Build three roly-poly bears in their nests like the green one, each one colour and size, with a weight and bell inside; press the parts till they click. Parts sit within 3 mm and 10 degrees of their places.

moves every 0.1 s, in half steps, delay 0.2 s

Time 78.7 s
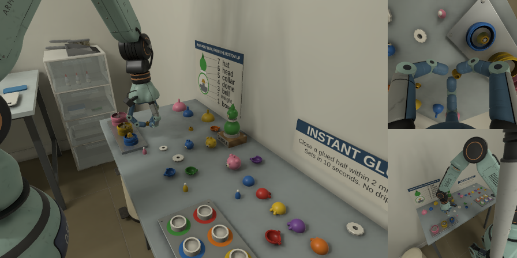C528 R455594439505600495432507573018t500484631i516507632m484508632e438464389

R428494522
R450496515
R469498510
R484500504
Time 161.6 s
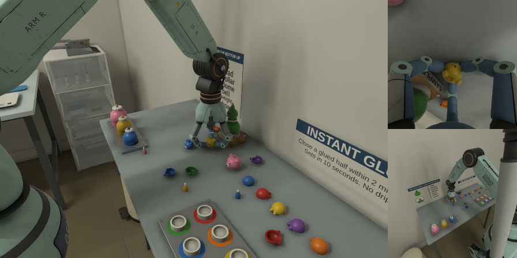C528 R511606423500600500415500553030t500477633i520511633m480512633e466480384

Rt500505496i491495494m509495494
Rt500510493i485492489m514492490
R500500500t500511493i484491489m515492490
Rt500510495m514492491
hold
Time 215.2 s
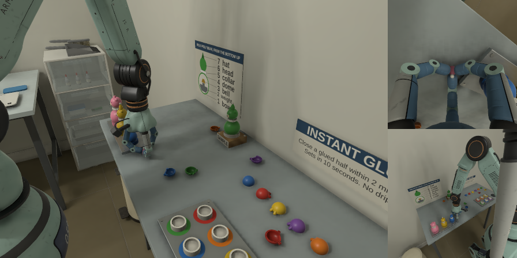C528 R459607416500600500452500588008t500488633i510506633m490506633e446465384

Rm509495493
hold
hold
R500490500i492495493m509495493
R500478500
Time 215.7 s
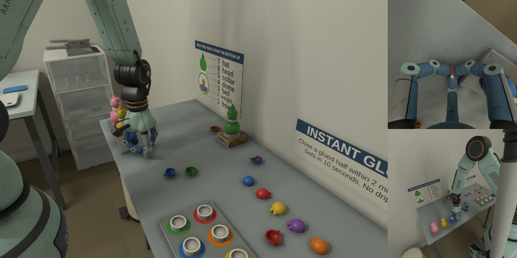C528 R459607416500600500452500588007t500488632i510506633m490505633e446465384

R500458500m510494493
R500440500i491495492m510494492
R498426500t500507495i491494492
R499418504i490494492m511494492
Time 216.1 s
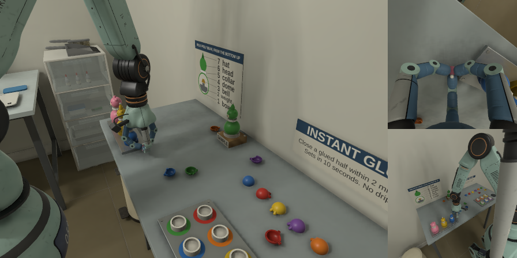C528 R459598416500600500452500588007t500488632i510506632m490505632e441459378

R490420516498504500500t500508494i489493490m512493490
R480430529498508500500
R468446549500512500500
R457458567500516500500
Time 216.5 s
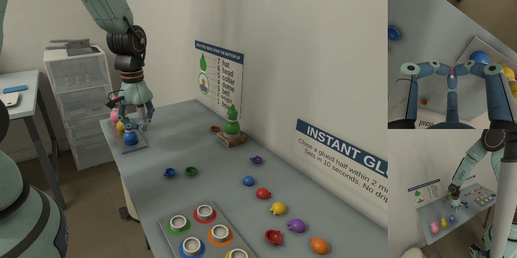C528 R457581419500600500455500589007t500488632i510506632m490505632e433452368

R448472580500520500500
R445484582500522500500
R443490585500522500500
R443494587502522500500
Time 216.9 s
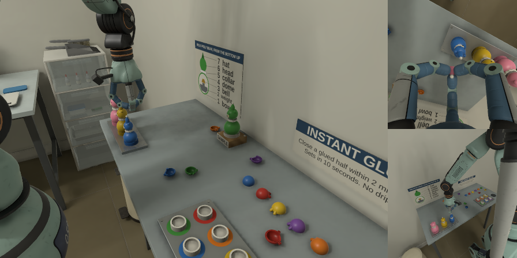C528 R447575433500600500466501594007t500488632i510506632m490505632e430453373

R445500586502522502500
R445504582502520502500
R450506576502518500500
R456506565500516500500
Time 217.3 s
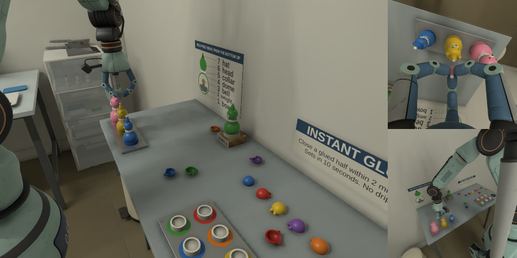C528 R433574454500600500484501599007t500488632i510506632m490505632e427458385

R468506545500512502500
R481504527502508502500
R493502511
hold
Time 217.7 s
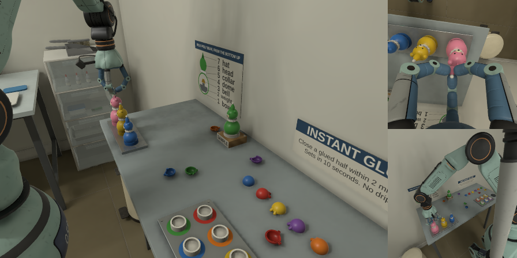C528 R426575464500600499493501600007t500488632i510506632m490505632e425463393

R500500500
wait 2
R502504502
R502508502
R500510500
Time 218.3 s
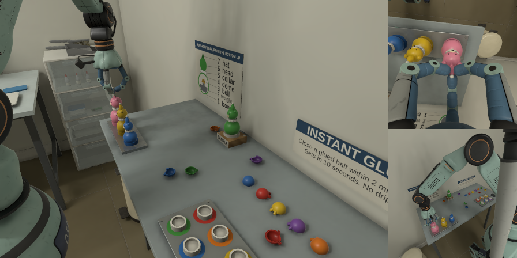C528 R426575465500600500494500600007t500488632i510506632m490505632e425463393

R500512500
R500512500
R500512500
R500508500
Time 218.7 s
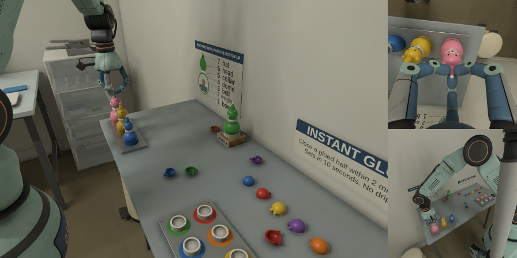C528 R426577465500600500494500600007t500488632i510506632m490505632e425464394

R500506500
R500506500
hold
R500506500
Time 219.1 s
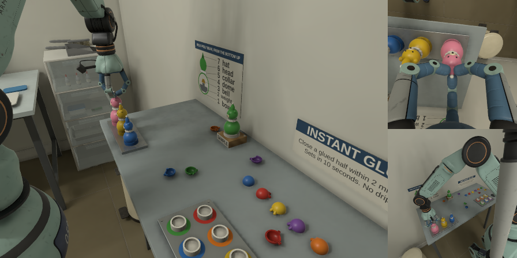C528 R426579465500600500494500600007t500488632i510506632m490505632e425465395

R500506502
hold
hold
R500502500t500506496i491495493m509495493
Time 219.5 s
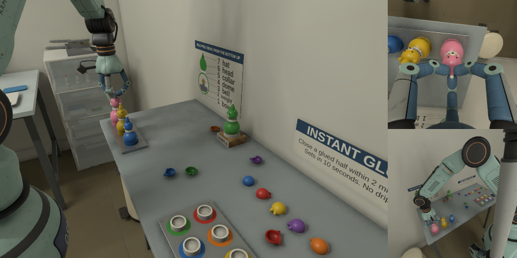C528 R426579465500600500494500600007t500487632i510506632m490505632e425465395

R500500500t500502499i497498498m503498498
Rt500499500i501500500m499500500
R498498500t500497500i503502500m497502500
Rt500495500i505503500m495503500
R500496500t500494500i506503500m494504500
R500490500t500497500
R500482500t500495501i505503501m495503501
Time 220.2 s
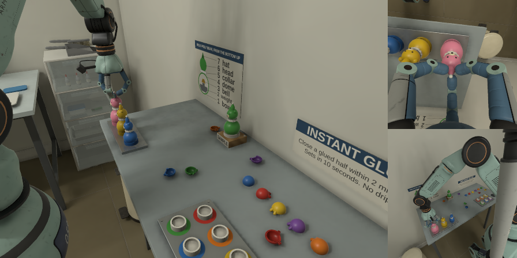C528 R426579465500600500494500600017t500482632i514508632m486508632e425465395

R500472500t500491501i508505500m492505500
R500460498i507505500
R499450492t500495500i505503500m495503500
R497444480
